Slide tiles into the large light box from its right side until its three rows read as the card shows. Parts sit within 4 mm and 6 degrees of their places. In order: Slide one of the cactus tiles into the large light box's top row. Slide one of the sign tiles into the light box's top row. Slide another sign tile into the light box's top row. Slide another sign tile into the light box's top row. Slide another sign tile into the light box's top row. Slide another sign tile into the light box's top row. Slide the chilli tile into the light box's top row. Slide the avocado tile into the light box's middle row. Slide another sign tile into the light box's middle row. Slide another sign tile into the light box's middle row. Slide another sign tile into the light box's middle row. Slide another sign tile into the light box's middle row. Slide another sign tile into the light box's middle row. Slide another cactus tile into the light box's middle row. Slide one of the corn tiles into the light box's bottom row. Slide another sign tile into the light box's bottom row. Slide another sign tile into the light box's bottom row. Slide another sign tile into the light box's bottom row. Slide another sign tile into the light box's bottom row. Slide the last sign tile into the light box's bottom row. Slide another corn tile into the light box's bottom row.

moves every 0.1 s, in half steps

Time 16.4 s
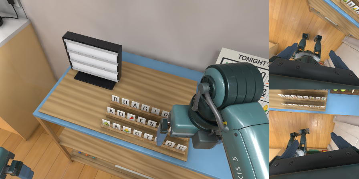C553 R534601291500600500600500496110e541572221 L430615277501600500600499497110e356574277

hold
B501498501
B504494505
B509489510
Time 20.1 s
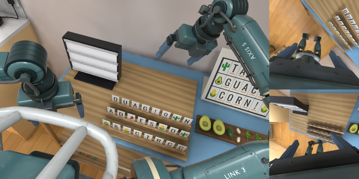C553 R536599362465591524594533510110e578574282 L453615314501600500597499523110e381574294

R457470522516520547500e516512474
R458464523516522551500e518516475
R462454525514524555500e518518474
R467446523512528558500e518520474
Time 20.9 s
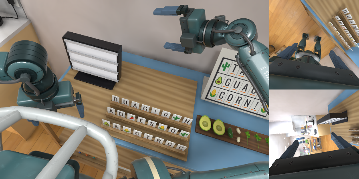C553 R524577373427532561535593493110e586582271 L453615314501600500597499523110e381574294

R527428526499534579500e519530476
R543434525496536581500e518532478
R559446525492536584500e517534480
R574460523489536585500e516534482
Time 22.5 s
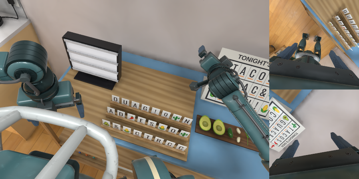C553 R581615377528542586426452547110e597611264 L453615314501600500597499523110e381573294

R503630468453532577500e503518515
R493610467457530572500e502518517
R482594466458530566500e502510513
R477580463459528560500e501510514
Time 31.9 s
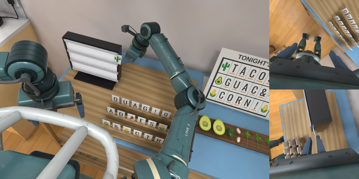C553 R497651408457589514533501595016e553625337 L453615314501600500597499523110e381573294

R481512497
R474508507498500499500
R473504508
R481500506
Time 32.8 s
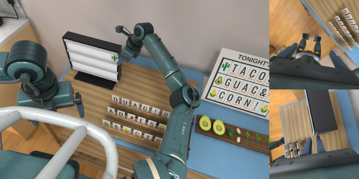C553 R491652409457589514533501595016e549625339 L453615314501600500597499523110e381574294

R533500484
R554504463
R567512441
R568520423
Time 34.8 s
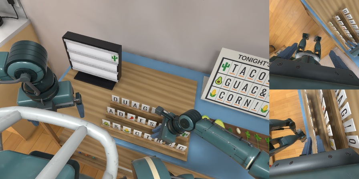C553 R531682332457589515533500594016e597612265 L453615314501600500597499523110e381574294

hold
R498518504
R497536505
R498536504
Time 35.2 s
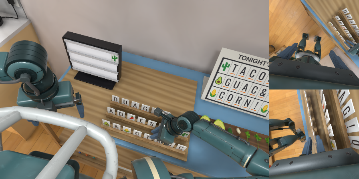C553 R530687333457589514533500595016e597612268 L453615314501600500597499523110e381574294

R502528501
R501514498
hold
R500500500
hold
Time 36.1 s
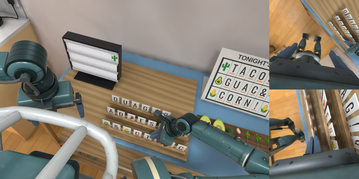C553 R531690333457589515533500595002e597613269 L453615314501600500597499523110e381574294

R500496500
R500480500
R500458504
R499434520
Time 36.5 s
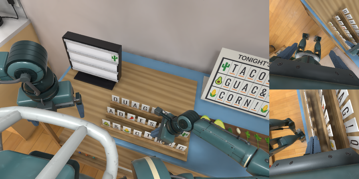C553 R530683333457589515533500594001e597612268 L453615314501600500597499523110e381574294

R498420538
R495422556501498498500
R491430572
R489438585
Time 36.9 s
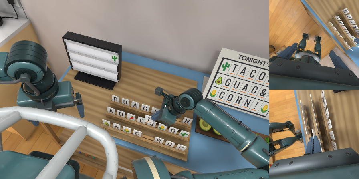C553 R529667347458589515532500595001e597617275 L453615314501600501597499523110e381574294

R486448590
R485452594
R482456594
R479460595e459526600
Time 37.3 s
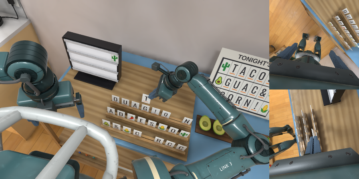C553 R525657366457589514532501595001e592626297 L453615314500600501597499523110e381574294

R476464596e450518596
R474466597
R470472595500502500500
R465472597
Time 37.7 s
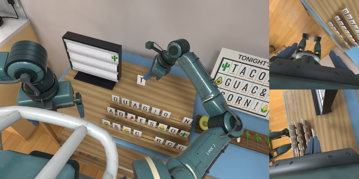C553 R519650387457589513532502595001e580629317 L453615314500600501597499523110e381573294

R459474596
R451478589
R444484581
R447490558
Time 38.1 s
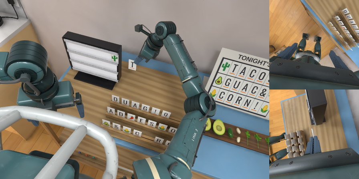C553 R508646405457589513532502595001e562626333 L453615314500600501597499523110e381573294

R455496538
R476500519e480488512
hold
R502500501
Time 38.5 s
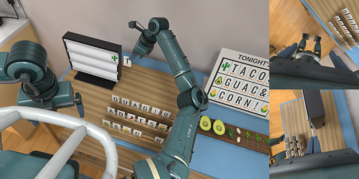C553 R504646408457589513533501595001e555624336 L453615314501600500597499523110e381573294

hold
R497500501
R484502505
R470504509
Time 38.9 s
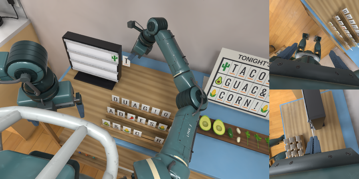C553 R502646409457589514533501595001e555624337 L453615314501600500597499523110e381573294

R468504510
R470500509
R475498509502500501500
R473500508
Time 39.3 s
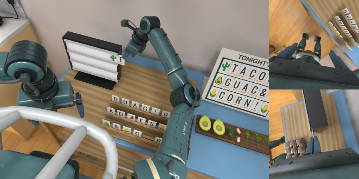C553 R496646411457589514533501595001e549623339 L453615314501600500597499523110e381573294

R475500509
R475502509
R486500506
hold
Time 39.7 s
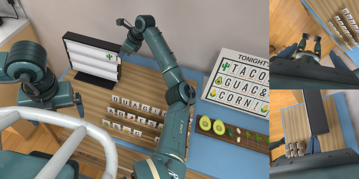C553 R491646412457589514533501595001e545623341 L453615314501600501597499523110e381573294

hold
R500500500500500500515
hold
hold
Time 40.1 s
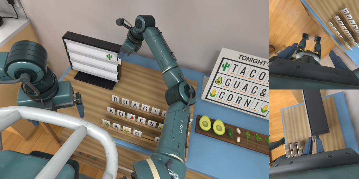C553 R491646412457589514533501595016e545623341 L453615314501600500597499523110e381573294

hold
R503502499
R520514492
R535524485498500499500
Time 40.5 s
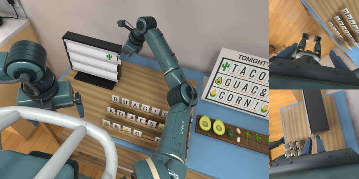C553 R494648411457589514533501595016e547624340 L453615314501600500597499523110e381573294

R529528479
R508524477
R488516489
R476510503
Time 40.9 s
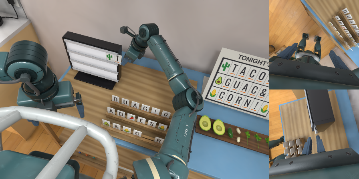C553 R495652408457589514533501595016e553627338 L453615314501600500597499523110e381573294

R473504508
R477502508
R486498504
hold
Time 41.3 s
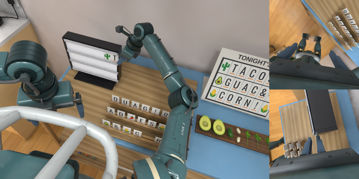C553 R491652409457589513533501595016e549627339 L453615314501600500597499523110e381573294

R500500500
hold
R503500499
R519500490
R538502475
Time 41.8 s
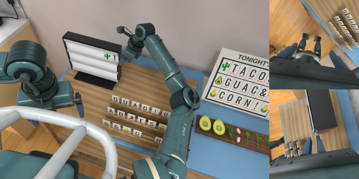C553 R494653408458590514533501595016e550628339 L453615314501600500597499523110e381573294

R554510454
R559522436e585518450
R556530423e592514438
R549536415e586514432
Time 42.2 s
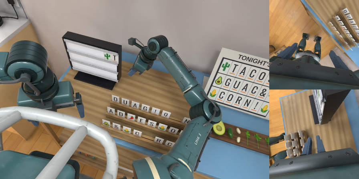C553 R505657394457589514533500594016e567631329 L453615314501600500597499523110e381574294

R543540414500498500500
R540542415
R534546418
R529552423
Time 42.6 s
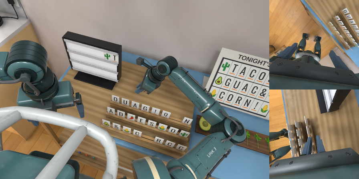C553 R514666376458589515532500595016e582633313 L453615314501600500597499523110e381574294

R521548443
R512540464
R505524482
hold
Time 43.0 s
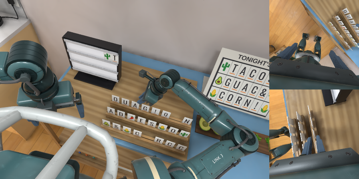C553 R516673369457589515532500595016e588632304 L453615314501600500597499523110e381574294

hold
hold
R499518502
R496536503
R497540501
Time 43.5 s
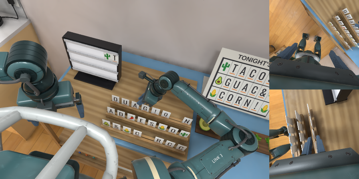C553 R516677369458589514532500595016e588632304 L453615314501600500597499523110e381574294

R498530499
R500516500
hold
hold
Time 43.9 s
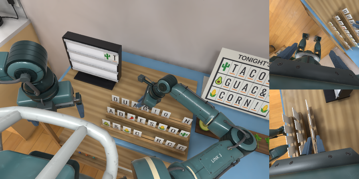C553 R516681369458589514532500595016e588633304 L453615314501600500597499523110e381574294

hold
R500500500499500502484
hold
hold
hold
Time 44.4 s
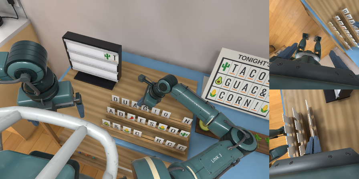C553 R516681369457589514532501595002e588633304 L453615314501600500597499523110e381574294

R500488500
R501466503
R500444518
R499430545
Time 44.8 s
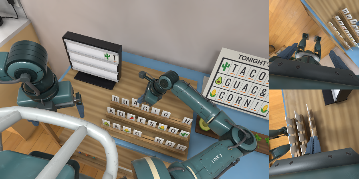C553 R516674371457589514532501595001e587633305 L453615314501600501597499523110e381574294

R496424568
R494426580e450496569
R490430583e446486569
R485434585501502498500
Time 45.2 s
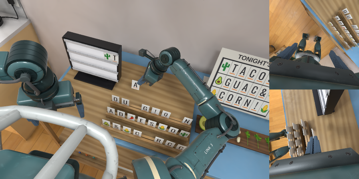C553 R514659387456589513532501595001e577632319 L453615314501600501597499523110e381573294

R478438585
R469444585
R464456573
R460474551
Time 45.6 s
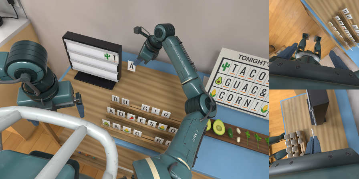C553 R508647404457589513532502595001e561626333 L453615314500600501597499523110e381573294

R468486531
R486496513
hold
hold
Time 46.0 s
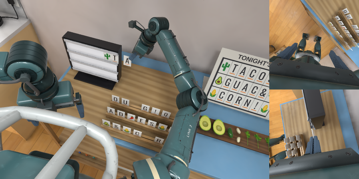C553 R504645408457589514533501595001e555624337 L453615314501600501597499523110e381573294

R500502500
hold
R497502501
R484504505
R470506509
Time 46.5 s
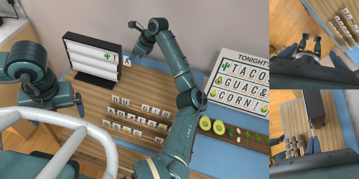C553 R503646408457589514533501595001e554625337 L453615314501600500597499523110e381573294

R468504510
R472502510
R475500509
R473500508
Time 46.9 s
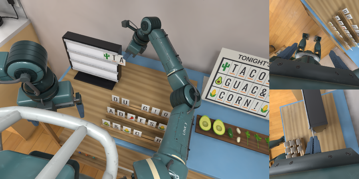C553 R496647410457589514533501595001e549624339 L453615314501600500597499523110e381573294

R473498508
R473500508
R486500506
hold
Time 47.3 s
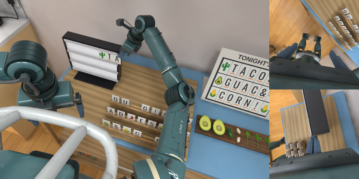C553 R491646412457589514533501595001e545623341 L453615314501600500597499523110e381573294

R500500500
hold
R500500500500500500515
R500500500
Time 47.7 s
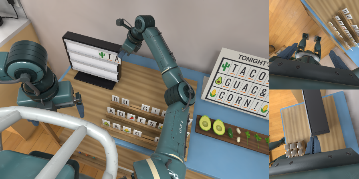C553 R491646412457589514533501595007e545623341 L453615314501600500597499523110e381573294

hold
hold
R503502499
R520512492
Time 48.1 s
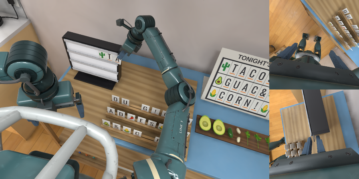C553 R492647412457589514533501595016e545624341 L453615314501600500597499523110e381573294

R535522485
R529524479
R508524477e532510487
R486516488e509504496
